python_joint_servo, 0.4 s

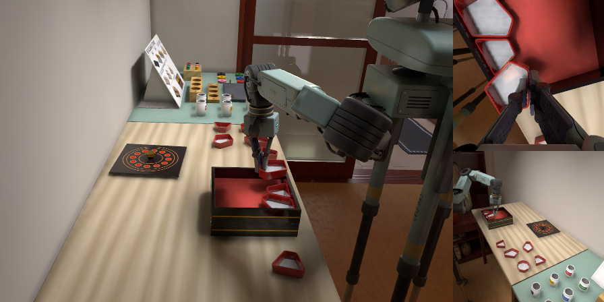R joints -68 111 69 137 57 91 -141, 496 -31 116, -9 4 -100, 92 -38 -10, 2. Torso joints 579. Base. Camera 650 952 621, -5 -90 -43, -100 3 4
arm.servo_j([-1.184, 1.940, 1.208, 2.398, 0.990, 1.596, -2.455])
arm.gripper.move(0.002)
torso.move(0.579)
base.move(0.000, 0.000, 0.000)

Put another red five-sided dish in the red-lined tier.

arm.servo_j([-1.178, 1.938, 1.219, 2.401, 0.997, 1.590, -2.455])
arm.gripper.move(0.000)
